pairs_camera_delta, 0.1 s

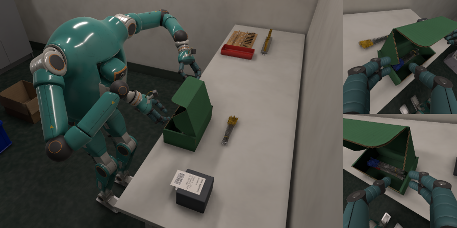R -27 5 1128, 73 41 55, 11 72 -69, 34, tips 0 -26 145, 12 25 147, -12 25 147. L 100 -173 1311, 23 95 -20, -88 11 -47, 35, tips 0 27 146, 12 -26 147, -12 -25 147. Base. Camera 894, 0 -78 -63

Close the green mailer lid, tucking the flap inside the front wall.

R: position x=+10 y=-11 z=-8 rotation rx=+4.7 ry=+6.0 rz=-0.3 grip=+1 thumb thumb_x=+0 thumb_y=+0 thumb_z=+0 index index_x=+0 index_y=+0 index_z=+0 middle middle_x=+0 middle_y=+0 middle_z=+0 | L: position x=-5 y=+13 z=-5 rotation rx=-2.8 ry=-8.2 rz=-5.0 grip=+1 thumb thumb_x=+0 thumb_y=+0 thumb_z=-1 index index_x=+0 index_y=+0 index_z=+0 middle middle_x=+0 middle_y=+0 middle_z=+0 | base forward=+0 left=+0 turn_left=+0.0
